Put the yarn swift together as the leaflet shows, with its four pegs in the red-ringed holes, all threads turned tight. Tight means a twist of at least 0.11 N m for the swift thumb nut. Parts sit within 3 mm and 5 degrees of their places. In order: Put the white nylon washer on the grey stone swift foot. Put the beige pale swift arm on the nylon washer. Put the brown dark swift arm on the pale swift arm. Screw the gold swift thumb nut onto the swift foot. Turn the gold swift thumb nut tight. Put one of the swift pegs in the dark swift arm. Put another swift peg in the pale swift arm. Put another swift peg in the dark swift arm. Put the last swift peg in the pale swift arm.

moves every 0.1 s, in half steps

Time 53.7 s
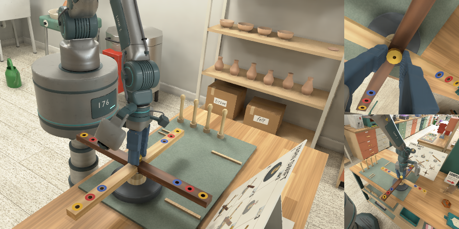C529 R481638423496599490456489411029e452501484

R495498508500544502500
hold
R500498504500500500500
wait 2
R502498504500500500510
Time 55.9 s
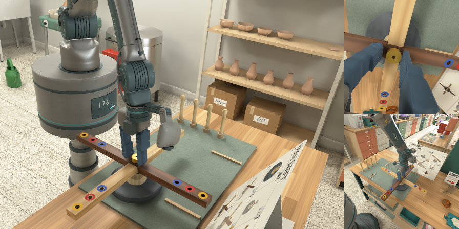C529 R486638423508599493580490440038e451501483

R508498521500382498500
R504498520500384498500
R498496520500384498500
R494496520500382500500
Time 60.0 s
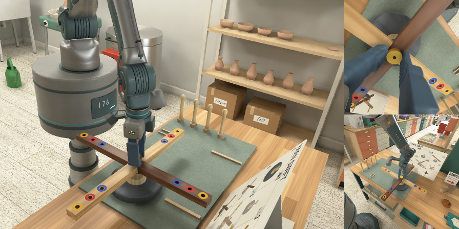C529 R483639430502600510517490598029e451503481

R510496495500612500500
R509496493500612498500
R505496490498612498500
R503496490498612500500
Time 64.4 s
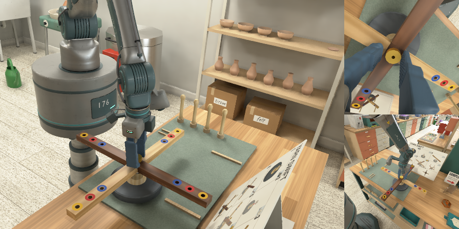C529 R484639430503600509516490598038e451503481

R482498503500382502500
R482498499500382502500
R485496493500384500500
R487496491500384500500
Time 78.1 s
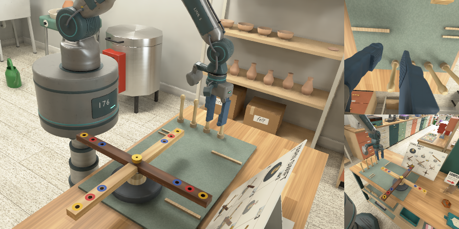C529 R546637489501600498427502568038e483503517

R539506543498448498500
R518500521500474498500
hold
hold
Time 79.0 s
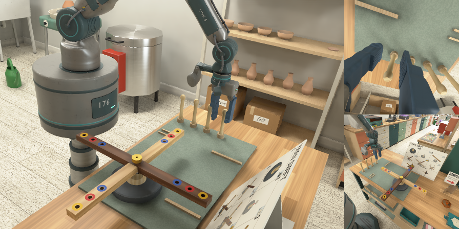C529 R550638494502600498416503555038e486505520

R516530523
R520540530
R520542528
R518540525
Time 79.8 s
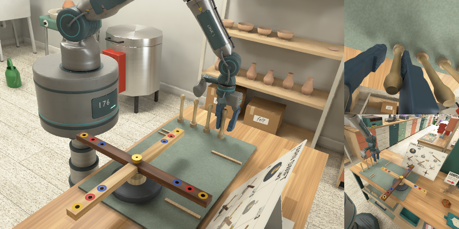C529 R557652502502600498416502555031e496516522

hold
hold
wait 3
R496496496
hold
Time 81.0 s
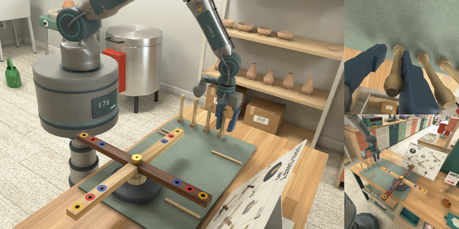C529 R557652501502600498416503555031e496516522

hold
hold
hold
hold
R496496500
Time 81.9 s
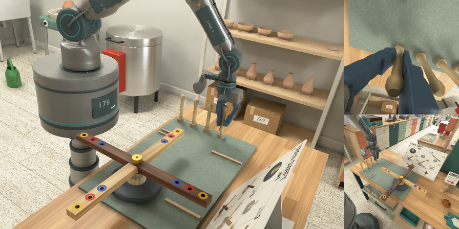C529 R556647499502600498416503555012e493513522

R471460432
R463468409
R458474398
R456476396500500500500
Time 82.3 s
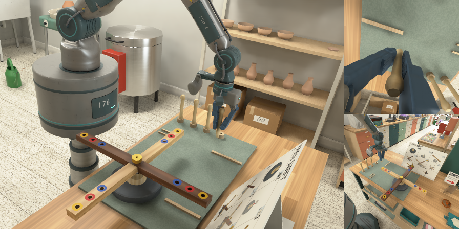C529 R549641480502600499416502555012e487509513

R456478396
R458478396
R456478396
R456480396
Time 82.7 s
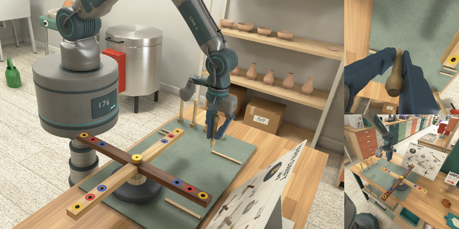C529 R542637460502600499416502555012e481509502

R456480396
R458480396
R458480396
R458480396
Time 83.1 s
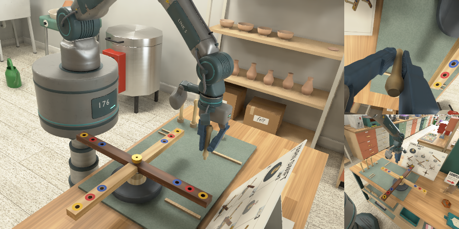C529 R532633435502600500416502555012e475512491

R458480396
R458480398
R460480401
R459480405498502500500
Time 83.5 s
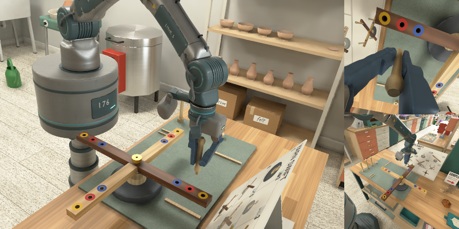C529 R523629413502600500416502555012e470518481

R466484421
R476486444
R488492473
hold
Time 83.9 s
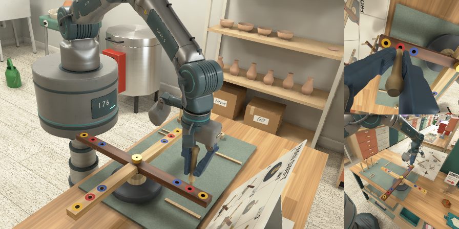C529 R519627402502600499417503555012e467524475

hold
hold
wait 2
R502496506
hold
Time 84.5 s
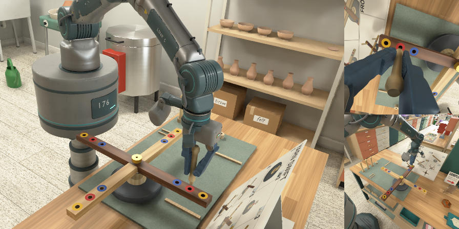C529 R519627402502600499417503555012e467524475

R502498506
hold
hold
hold
R496504500
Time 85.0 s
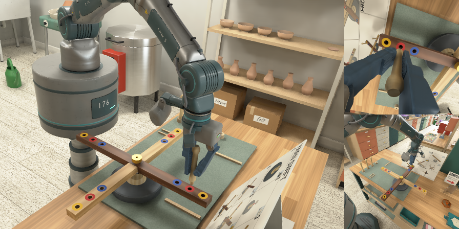C529 R519628402502600499417503555012e467524475

R494510498500498500500
R494512500
R498508502
R500506504
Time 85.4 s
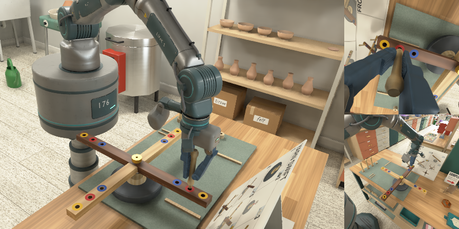C529 R519630402502600499416502555012e467525474

R500504504
R500504502
R500504502
R498504502
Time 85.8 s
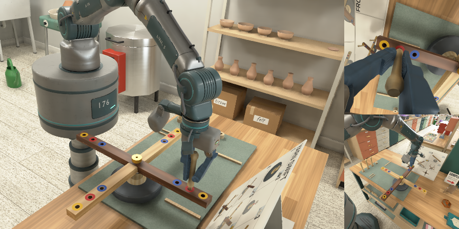C529 R519632402502600499416502555012e467526473

R498504504
R498506504
R500506504
R500506504
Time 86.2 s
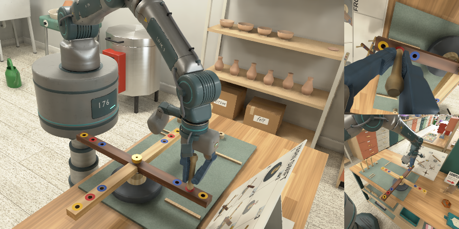C529 R519634402502600499416503555012e468527473

R500504504
R498502504
hold
hold
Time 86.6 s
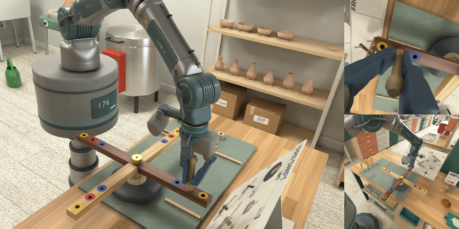C529 R519635402502600499416503555012e468527473

R500496502
R500496502500500500518
hold
hold
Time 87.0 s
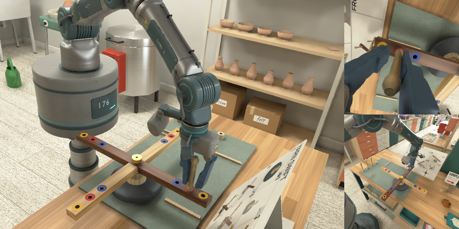C529 R519635402502600499416502555031e468527473

hold
R500496506
R502490520
R507484541
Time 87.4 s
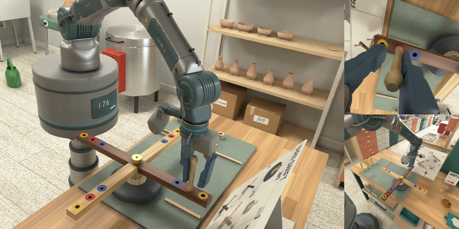C529 R519634403502600499416502555030e468526474

R517478562
R528476578
R527478592
R522484602
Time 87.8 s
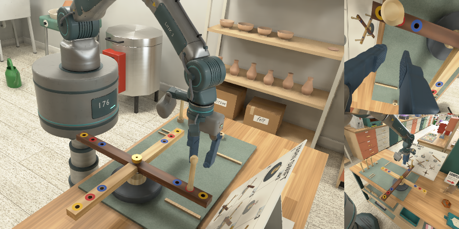C529 R524631418502600498416503555030e469516482

R516486606
R516488608
R516488608
R516488608
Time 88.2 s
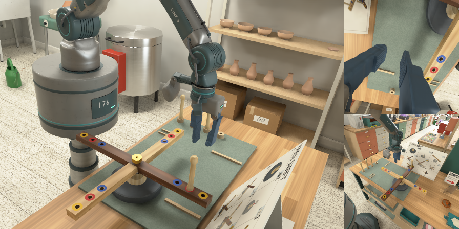C529 R527628440502600498416503555030e471505494

R514488605
R514488605
R516488606
R516488606
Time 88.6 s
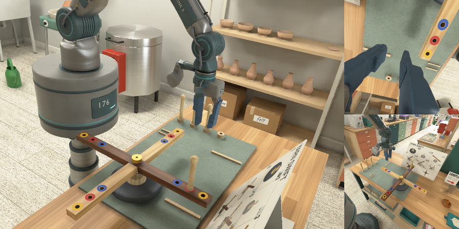C529 R531626465502600498416503555030e471498506

R514490607
R514492605
R514500605
R514510603
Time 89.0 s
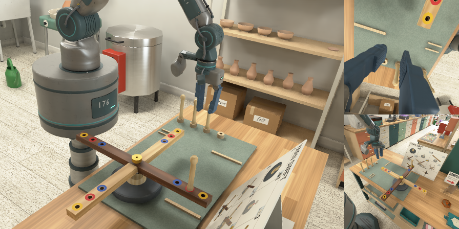C529 R534626488502600498416503555030e472493518

R513530593
R512546577
R506552549
R500546522
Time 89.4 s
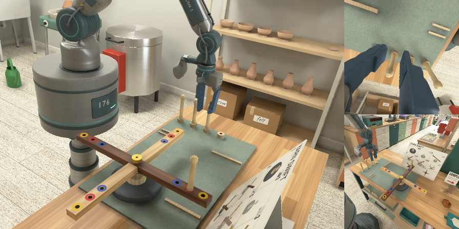C529 R537634501502600498416503555030e478495524

R498526506
R496508500
R496498500500500500500
hold
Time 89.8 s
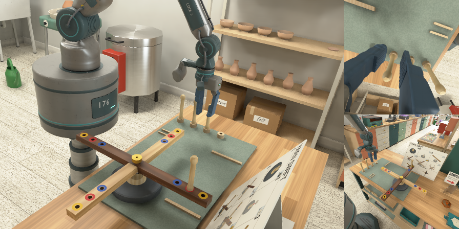C529 R536638502502600499416502555030e480497524

hold
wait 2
R496496498
R496496496
hold
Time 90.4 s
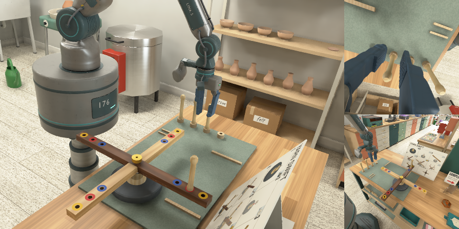C529 R536638502502600499416502555030e480497524

hold
hold
R505510510
R514524521
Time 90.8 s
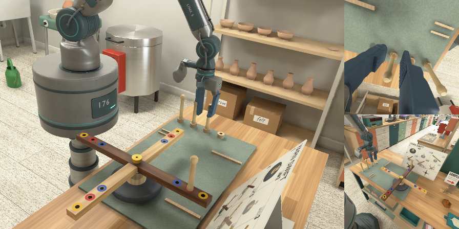C529 R537640503502600499416502555030e481498524

R520538530
R522542532
R520542528
R516538523
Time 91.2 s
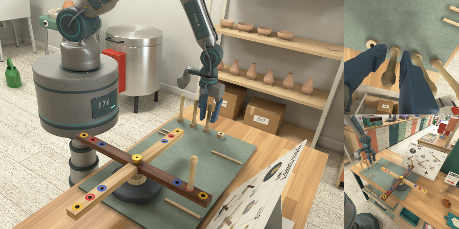C529 R542649509501600499416502555030e488504526

R515528511
R514518503
hold
R500500500
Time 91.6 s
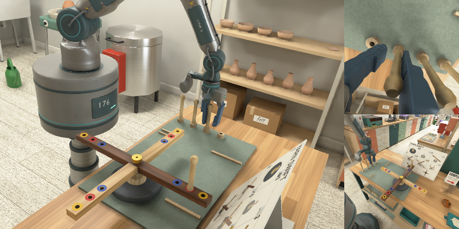C529 R544653510502600499416502555030e492509526

hold
hold
R498496500500500498470
hold
hold
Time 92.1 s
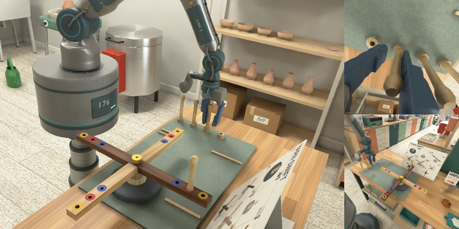C529 R545653510502600499416503555023e491508526

hold
hold
R496498500
R496492500
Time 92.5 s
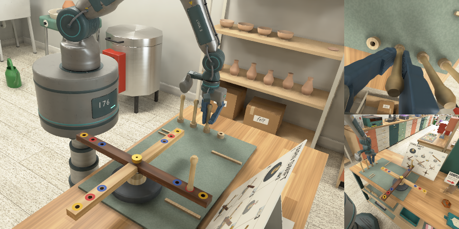C529 R545652510503600499416503555012e491508526

R496480500
R492456495
R487432489
R474420470
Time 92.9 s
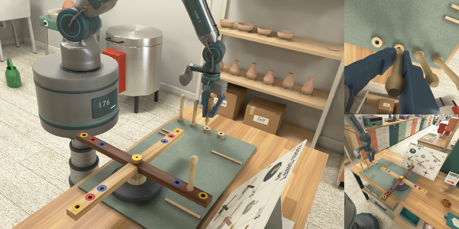C529 R543642508503600499416503555012e487503527

R456424446
R444442425
R436460415
R433474411
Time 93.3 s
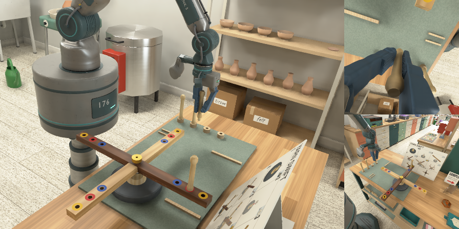C529 R532631492503600499416503555012e475494521

R431482410
R429486408
R429486408
R429486410
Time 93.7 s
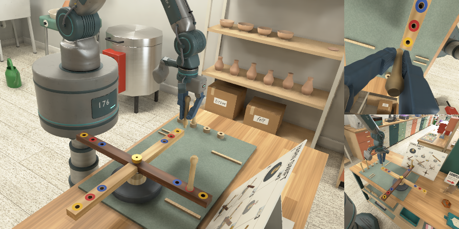C529 R517628473503600500416503555012e466491512

R431488410498502502500
R431488408
R431488408
R431486410
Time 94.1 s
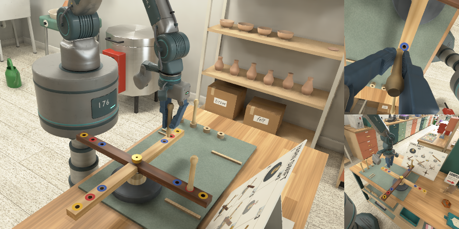C529 R503626453503600499417503555012e458491503

R431486410
R431488410
R433488411
R433488411
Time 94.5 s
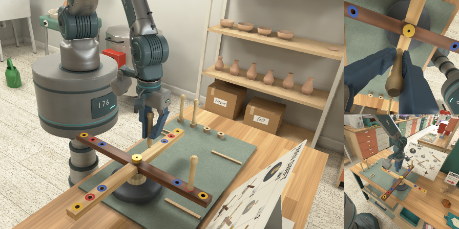C529 R488624433503600499417503555012e450493494

R433486411
R431486412
R431486412
R433488411
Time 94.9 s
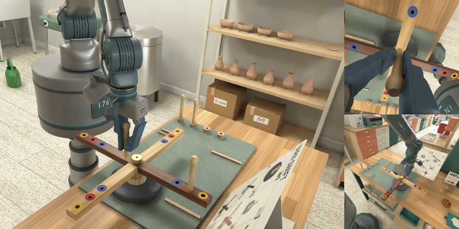C529 R474622414503600499417503555012e443496485

R433492411
R433498413
R432506415
R445520432
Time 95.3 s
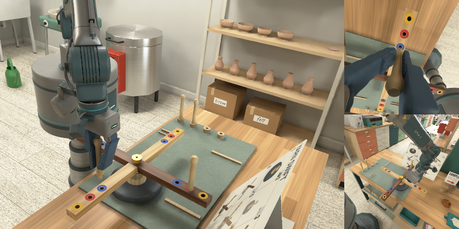C529 R460622395502600499417502555012e437504474

R463532455
R484530479
hold
R500500504
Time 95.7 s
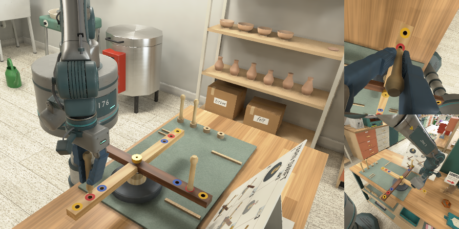C529 R456628390502600499417503555012e435510469

hold
hold
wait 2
R502496506
hold
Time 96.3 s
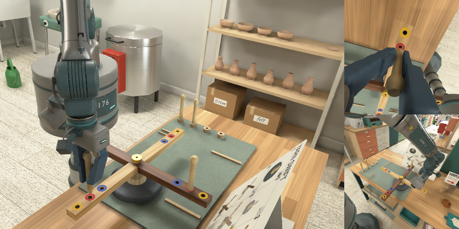C529 R456628390502600499417503555012e435510469

hold
hold
R498504500
R496512498
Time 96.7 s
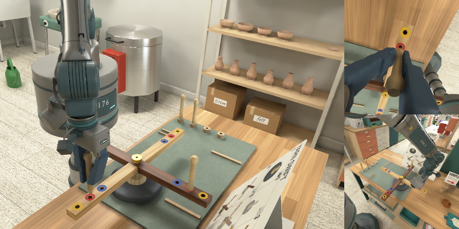C529 R457628390502600499417503555012e435510469

R496514498
R498510502
R500506504
R500504504
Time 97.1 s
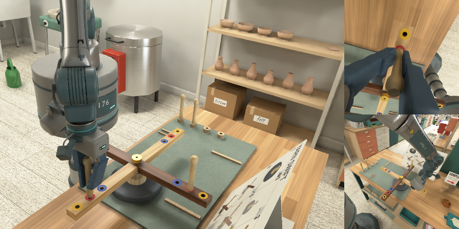C529 R456631390502600498417503555012e435512468

R500502502
R498502502
R498504504
R500506504
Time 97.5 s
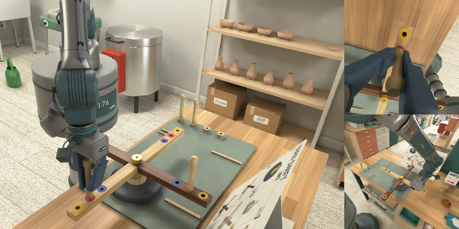C529 R456633390502600499417503555012e435512467

R500506504500500502500
R500506502
R500506502
R500504504
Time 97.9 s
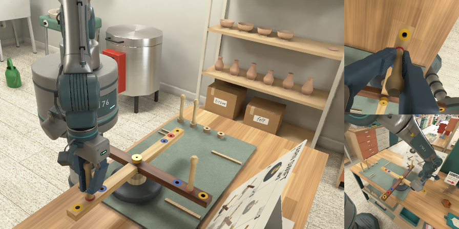C529 R456635390501600499417502555012e436514466

R500502504
hold
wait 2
R500496502500500500519
hold
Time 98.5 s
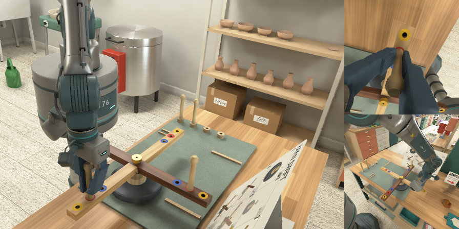C529 R456635390501600499417502555012e436514466

hold
hold
hold
hold
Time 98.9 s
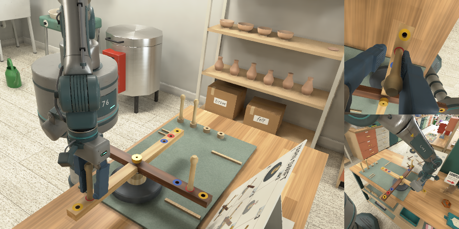C529 R456635390501600499417502555031e436514466

R501492514
R506486533
R518480556
R536480575
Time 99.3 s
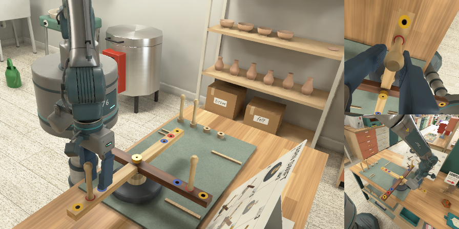C529 R459633398501600498417502555031e437509470

R549484588
R555494595
R555500596
R553504596
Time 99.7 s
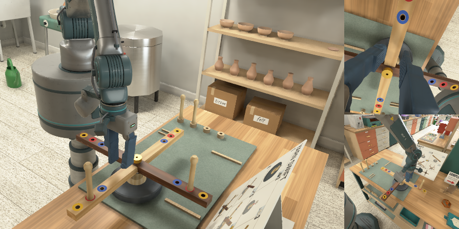C529 R470632417501600498417502555031e442500480

R553502598502498498500
R555502598
R555502598
R555504596
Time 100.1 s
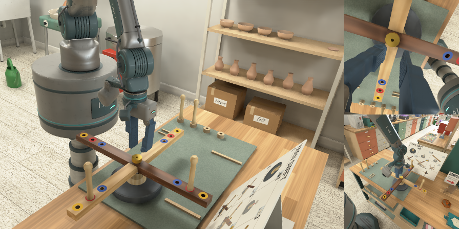C529 R482633437502600498416502555031e449495490

R555504596
R553504596
R553504598
R555502596
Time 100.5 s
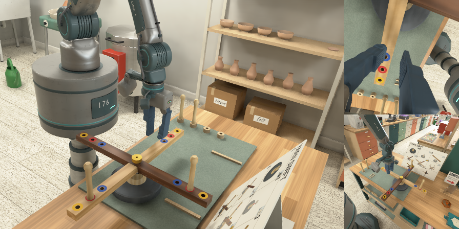C529 R493635458501600498416502555031e455492499

R555502596
R555504596
R555504596
R555504596
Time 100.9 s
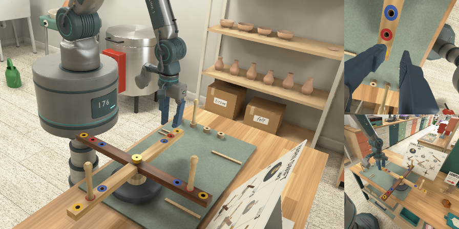C529 R505636478501600498416502555031e463490509

R555502596
R555504596
R555504596
R553504594
